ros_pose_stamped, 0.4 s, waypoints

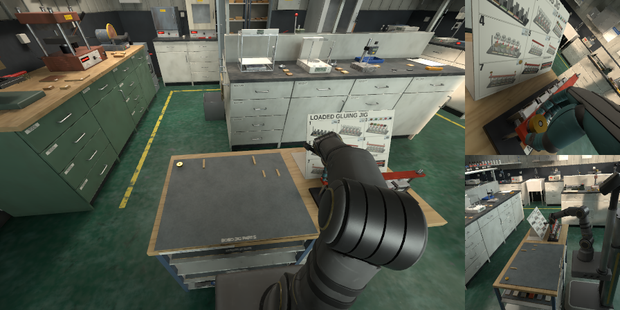R 409 -257 142, -1 1 -100, 23 -97 -1, 29, tips 12 18 105, 18 59 105, 3 60 106. Base. Camera 23 150 633, 74 -8 -67, -10 -99 0
pose: {position: {x: 0.4090, y: -0.2565, z: 0.1419}, orientation: {x: -0.993, y: -0.115, z: 0.003, w: 0.006}}
gripper: {position: 0.0288}
thumb: {thumb_x: 0.0123, thumb_y: 0.0184, thumb_z: 0.1046}
index: {index_x: 0.0180, index_y: 0.0594, index_z: 0.1052}
middle: {middle_x: 0.0033, middle_y: 0.0601, middle_z: 0.1055}
base: {forward: 0.0000, left: 0.0000, turn_left: 0.000}

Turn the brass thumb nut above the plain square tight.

pose: {position: {x: 0.4087, y: -0.2566, z: 0.1424}, orientation: {x: -0.882, y: -0.472, z: 0.000, w: 0.003}}
gripper: {position: 0.0293}
thumb: {thumb_x: 0.0123, thumb_y: 0.0185, thumb_z: 0.1046}
index: {index_x: 0.0181, index_y: 0.0602, index_z: 0.1052}
middle: {middle_x: 0.0033, middle_y: 0.0602, middle_z: 0.1055}
